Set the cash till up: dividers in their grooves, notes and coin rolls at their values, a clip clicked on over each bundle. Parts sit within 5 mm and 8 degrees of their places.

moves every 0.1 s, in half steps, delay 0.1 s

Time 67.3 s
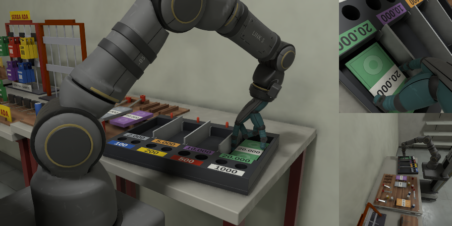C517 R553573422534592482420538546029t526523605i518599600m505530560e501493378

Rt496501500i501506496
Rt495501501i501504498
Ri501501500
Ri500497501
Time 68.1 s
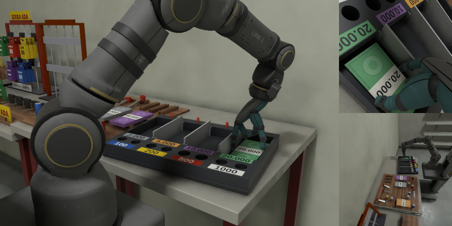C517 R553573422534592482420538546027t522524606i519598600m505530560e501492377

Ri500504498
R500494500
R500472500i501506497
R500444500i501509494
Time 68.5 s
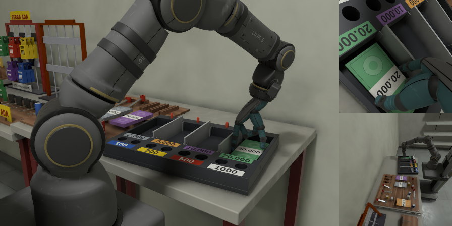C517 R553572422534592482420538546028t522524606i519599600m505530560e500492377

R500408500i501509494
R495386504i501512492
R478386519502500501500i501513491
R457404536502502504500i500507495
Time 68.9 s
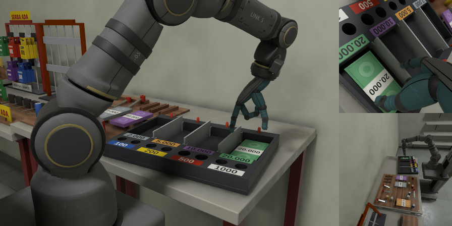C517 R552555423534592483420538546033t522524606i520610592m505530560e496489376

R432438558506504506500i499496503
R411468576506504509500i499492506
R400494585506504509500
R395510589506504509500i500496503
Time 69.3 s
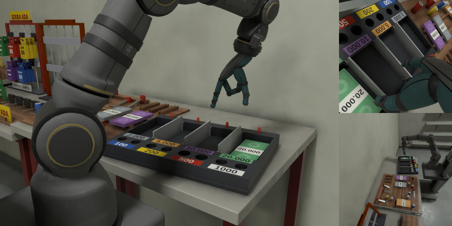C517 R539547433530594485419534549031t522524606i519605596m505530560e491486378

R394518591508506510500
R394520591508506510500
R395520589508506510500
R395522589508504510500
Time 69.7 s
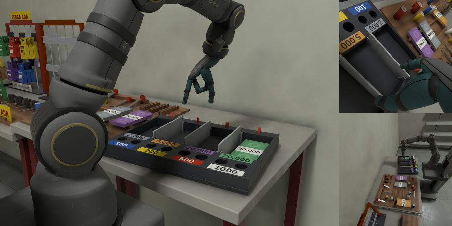C517 R521551448525596487420528552030t522524606i519604597m505530560e487485381

R395522589508504510500
R397522590508504510500
R397522590507504512500
R397522590507506512500
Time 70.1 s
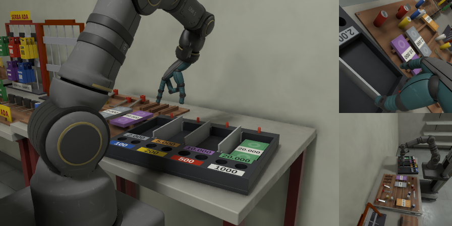C517 R503555463519598490419521555030t522524606i519604597m505530560e486486386

R395522589506506509500
R395522589506506509500
R395522589506504509500
R397522590508504510500
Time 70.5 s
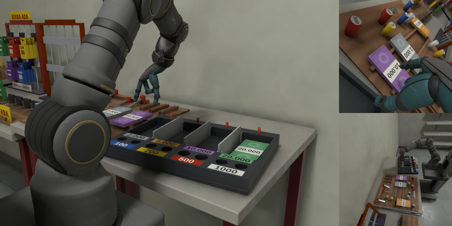C517 R485558478513599492420515558030t522524606i519604597m505530560e485490395

R395522589508504510500
R395522589508506510500
R398524588508506510500
R404528583508506510500
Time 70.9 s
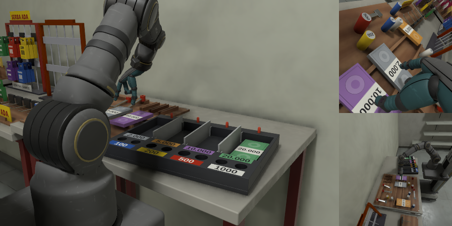C517 R467562493507600495421509561030t522524606i519604597m505530560e481497405

R425534566
R448536545504502505500
R475526524
hold
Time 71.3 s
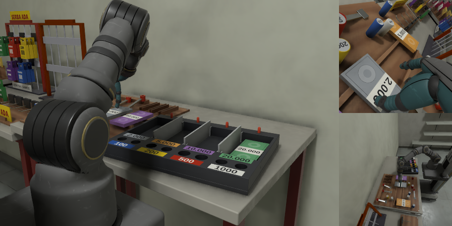C517 R456568502504600497422505563030t522524606i519604597m505530560e478504413

R499502502
hold
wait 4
R504498498
hold
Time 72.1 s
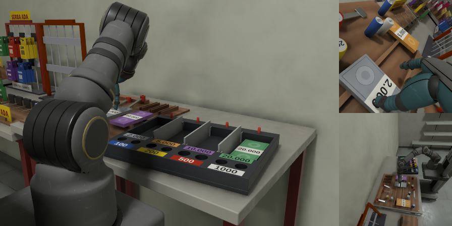C517 R455569503504600497422505562030t522524606i519604597m505530560e478504413

hold
R501498498
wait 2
Rt498485499i499493504
Rt497488499i499487507
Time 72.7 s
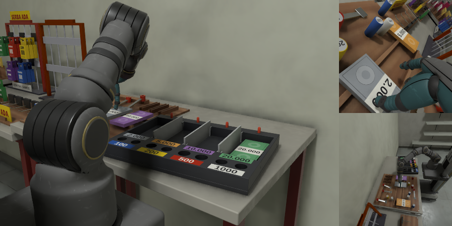C517 R456568503504600497422505562032t522522606i519602598m505530560e478504413

Rt497488498i499487506
Rt498494499i499491504
hold
hold
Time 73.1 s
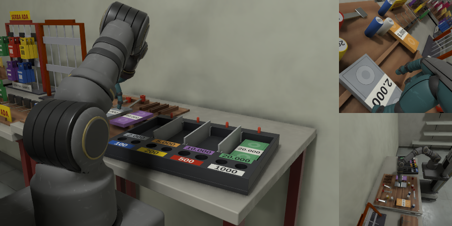C517 R456568503504600497422505562037t519510605i518590604m505530560e478504413

hold
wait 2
R503512499
R503526499501500503500
R503536499
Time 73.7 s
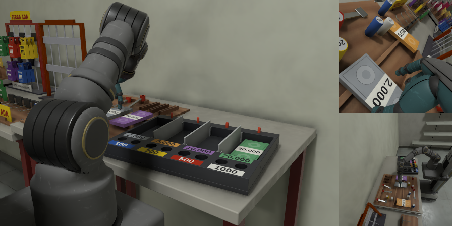C517 R456570503504600497422505562037t518509605i518589604m505530560e478505413

R502534501
R500524500
hold
R501502498
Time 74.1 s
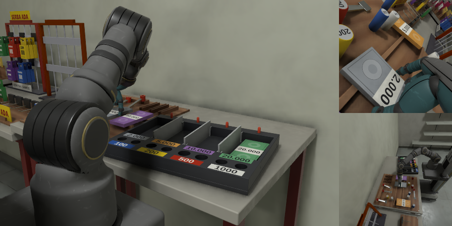C517 R456575503503600498422504563037t518509605i518589604m505530560e479507414

hold
hold
Rt500506500
Rt499515500
Rt499516499
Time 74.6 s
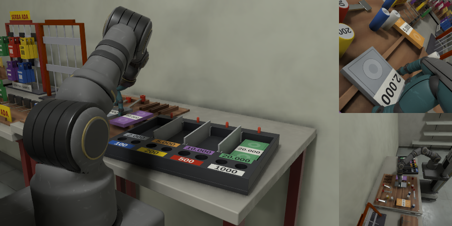C517 R456575503503600498422504563034t518513605i518590604m505530560e479506414

Rt498516499
Rt500516498i500496501
Rt503515498i500492503
Rt503515498i500493503
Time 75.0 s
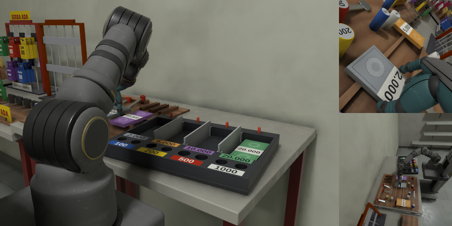C517 R456575503503600498422504563028t517521606i518595602m505530560e479506414

Rt503515497i500495502
Rt502515497
hold
hold
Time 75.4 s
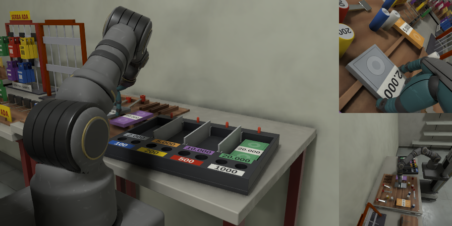C517 R456575503503600498422504563028t519523606i518596601m505530560e479506414

hold
hold
hold
R500500500
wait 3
R503478499
R504456498
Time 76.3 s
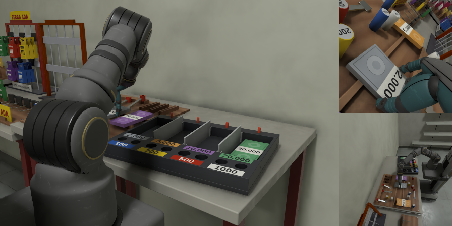C517 R456575503503600497422504562027t519523606i518596601m505530560e479506414

R512428489499500497500
R523416472496498495500t503508497
R543422449492496490500t502503499
R559440429492494487500i500501500
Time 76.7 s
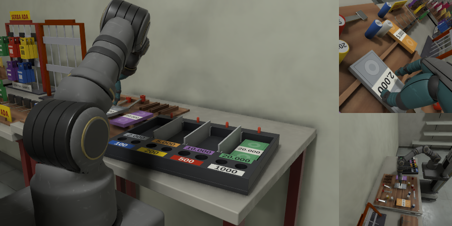C517 R459562499505600496422507562010t522536602i518588605m505530560e479501410

R551464441493494488500
hold
R511494488497498498500
hold
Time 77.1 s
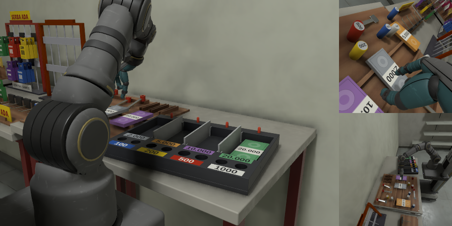C517 R465558492511599494420512559010t522537603i518589604m505530560e480495405

hold
R484506516501502503500t498496501i500495502m500500507
R467516536504504505500t491475502i500479501m499521538
R445532562504506508500t491469502i500485501m499536543
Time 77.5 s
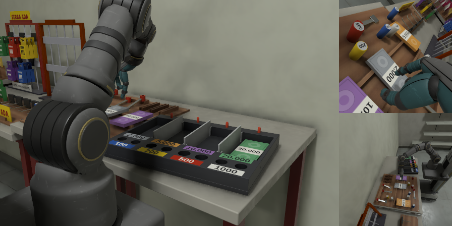C517 R463559494509599493421511560012t520531604i518583606m505530571e479497406

R434542574506508509500t493469501i500496499m499542533
R441550564506508509500t497478499i500508499m500532512
R456548545t499488499i500507500m500522503
R478534522
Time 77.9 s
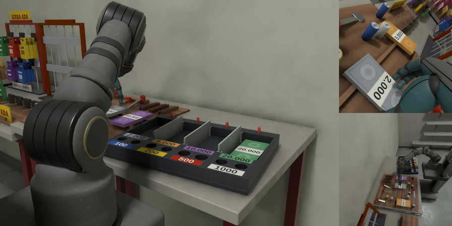C517 R453566505505600496423506563064t513500605i518580605m504574605e476506415

hold
R499504502
hold
hold
hold
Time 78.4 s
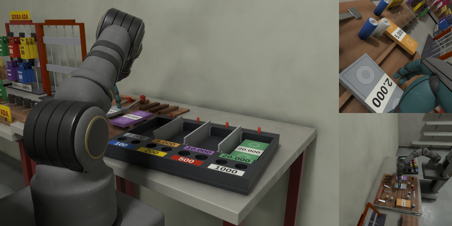C517 R452569506504600496423506564070t513498604i518581606m504581605e475507416

Rt506511500i500503500m500487500
Rm499485501
Ri500503500m499484499
Rt502504500i500504499m500481495
Ri500504499m501482494
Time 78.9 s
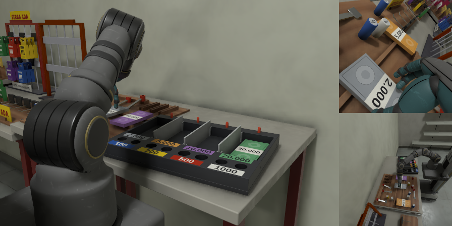C517 R452569506504600496423506564054t518508604i518584606m503565605e475507416

Ri500505499m501483493
Rm501484491
Rm501485490
Rm500486489
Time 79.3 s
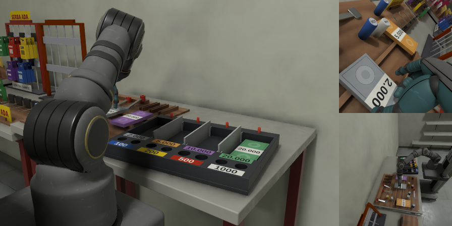C517 R452569506504600496423506564045t519509605i518589604m504543596e475507416

Rm500488488
Rm500489487
Rm500491487
Rm500495489
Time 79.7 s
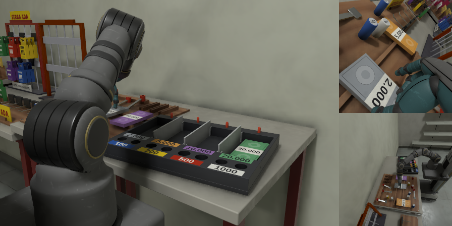C517 R452569506504600496423506564037t519509605i518588605m504528581e475507416

Rm500498492
R503506499m500500496
R503518499m500501497
R503530499m500501497
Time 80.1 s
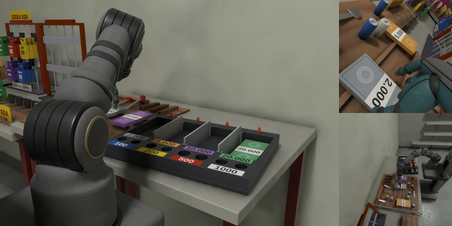C517 R452569506504600496423506564035t519509605i518588605m504525572e476507416

R503536499
R503530499m500501497
Rm500501497
R501506498
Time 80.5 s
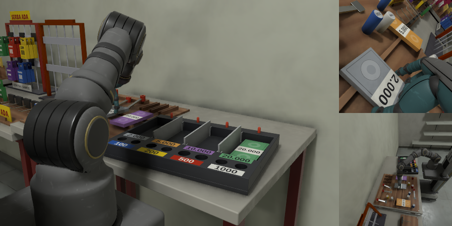C517 R452575506504600496423506564036t519509605i518588605m504526568e476509417

Rm500501497
hold
Ri499502499m500501497
Rt500501500i500499500m500501497
Rt500515500m500501498
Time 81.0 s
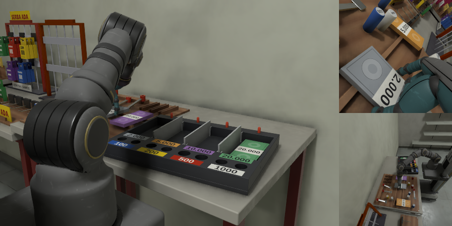C517 R452575506504600496423506564036t519509605i518588605m504528564e476509417

Rt498516500m500502498
Rt498516500i501504499m500502498
Rt499516499i501504498
Rt501516499i500504498
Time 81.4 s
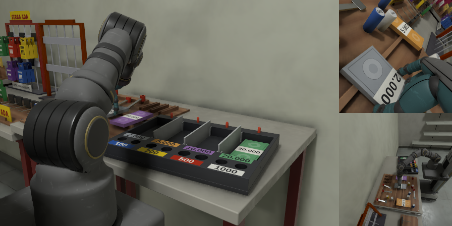C517 R452575506504600496423506564032t517515606i518591604m504530561e476509417

Rt503515498i500501500
Rt503515498
Rt503515498
hold
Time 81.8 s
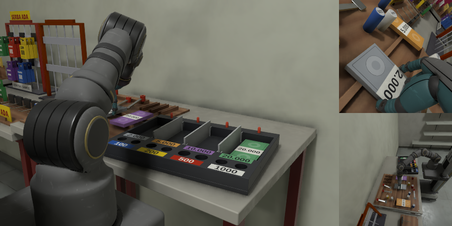C517 R452575506504600496423506564028t519523606i519598600m504530561e476509417

hold
hold
hold
Rt503495499i499491504
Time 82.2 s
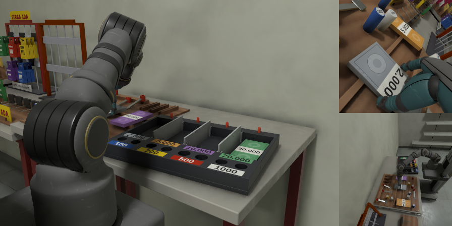C517 R452575506504600496423506564027t519525606i519599600m504530561e476509417

hold
hold
Rt501501499i500497501
Rt501503499
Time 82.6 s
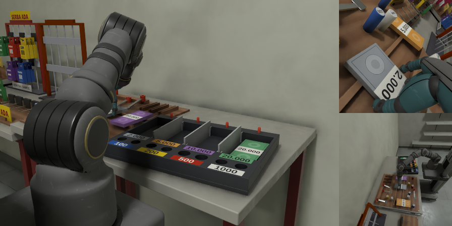C517 R452575506504600496423506564031t522518606i518593602m504530561e476509417

Rt501502499i501498501
Rt501500499
hold
hold
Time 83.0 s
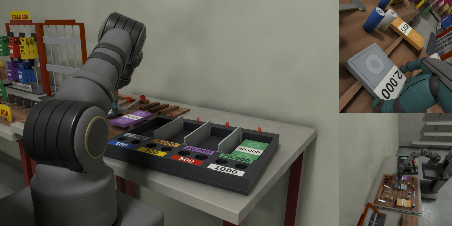C517 R452575506504600496423506564032t523517605i519593603m504530561e476509417

Rt496499500i500496502
Rt494501500i500495502
Ri500494502
Rt497503500
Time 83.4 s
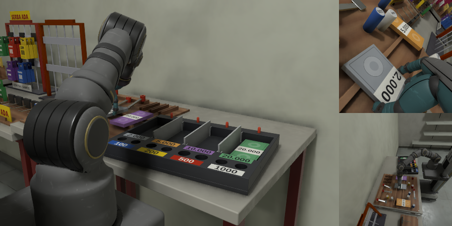C517 R452575506504600496423506564033t518514605i519590604m504530561e476509417

Rt502505500i499496502
Rt506506499
Rt508507499i499496501
hold
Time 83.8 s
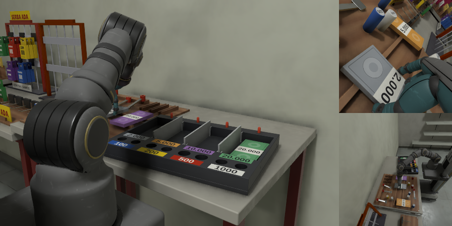C517 R452575506504600496423506564033t522514605i518589604m504530561e476509417

hold
Rt496506500
Rt492506500i500494502
Rt491506500i500493502
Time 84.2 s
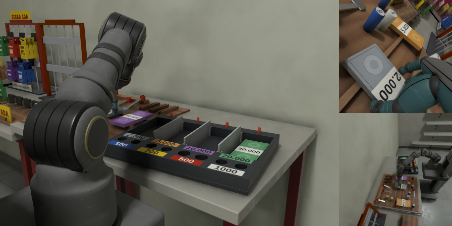C517 R452575506504600496423506564032t522515605i518589604m504530561e476509417

Ri500492502
hold
Rt502507499i499493502
hold
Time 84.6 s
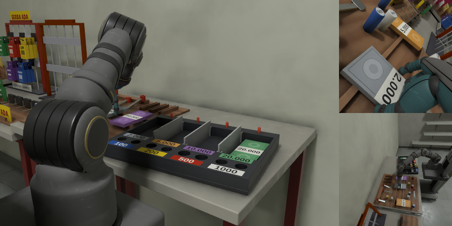C517 R452575506504600496423506564032t516514605i518587605m504530561e476509417

hold
Rt505502499
Rt504503499
hold
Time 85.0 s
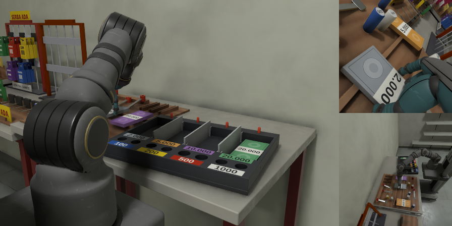C517 R452575506504600496423506564033t521512605i517586605m504530561e476509417

Rt500505500
Rt498505500
Rt496504500
Rt495504499i501495501
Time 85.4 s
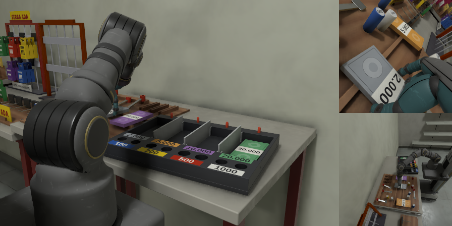C517 R452575506504600496423506564034t520511605i517586605m504530561e476509417

hold
hold
hold
hold
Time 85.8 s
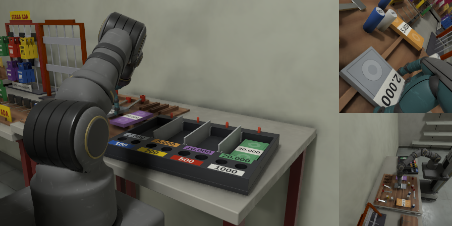C517 R452575506504600496423506564034t516511604i518585605m504530561e476509417

Rt504504500
Rt505503500
Rt506502499
hold
Rt501503499
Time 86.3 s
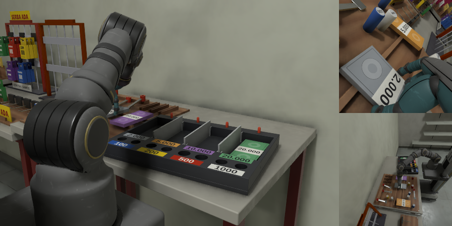C517 R452575506504600496423506564034t521510604i518584605m504530561e476509417

Rt497503500i500497501
hold
hold
Rt499512501
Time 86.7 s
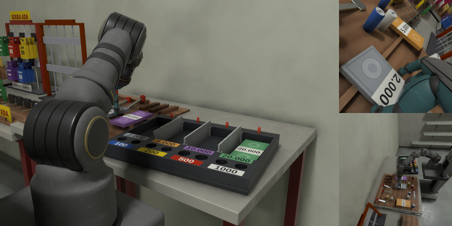C517 R452575506504600496423506564035t520510604i518584606m504530561e476509417

Rt499513501
Rt500512500
Ri500494501
Rt502508499
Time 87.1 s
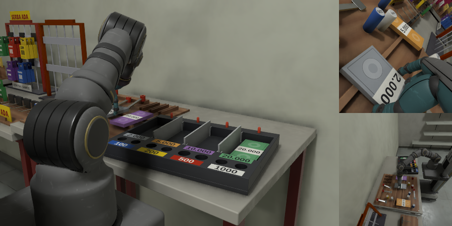C517 R452575506504600496423506564032t519513606i518587605m504530561e476509417

Rt503507499
hold
hold
hold
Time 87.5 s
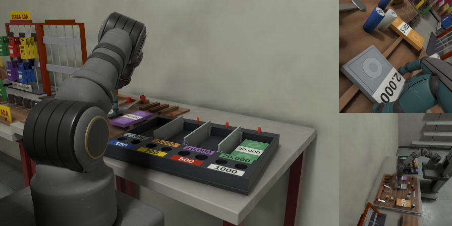C517 R452575506504600496423506564032t521513605i518586605m504530561e476509417

Rt504496500i500502500
Rt506494500
Rt507492500i500502499
Rt503496500
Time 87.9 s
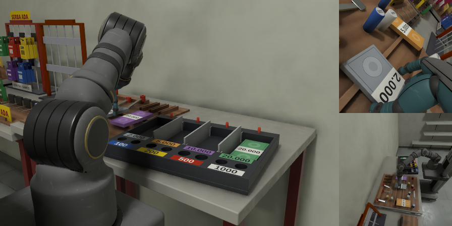C517 R452575506504600496423506564037t525509605i518588604m504530561e476509417

Rt498501500i500502499
Rt496504500i500505498
hold
Rt497504500
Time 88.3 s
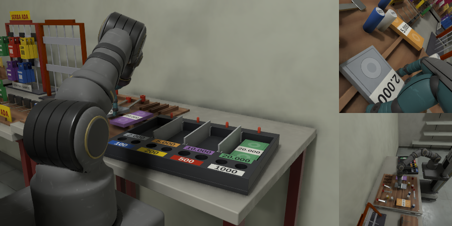C517 R452575506504600496423506564038t524509605i518588605m504530561e476509417

hold
Rt499501500i500502499
Rt500501500
Ri501503499
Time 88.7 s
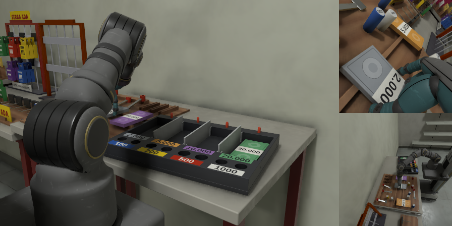C517 R452575506504600496423506564036t522511605i518589604m504530561e476509417

Rt501501500i501505498
hold
Rt497501499i500501499
Rt495513499i500498500
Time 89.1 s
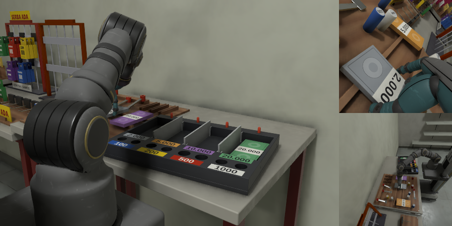C517 R452575506504600496423506564037t523511605i519592603m504530561e476509417

Rt495520499
Rt495520498i500502499
Rt496520497i500505498
Rt499520497i500505498
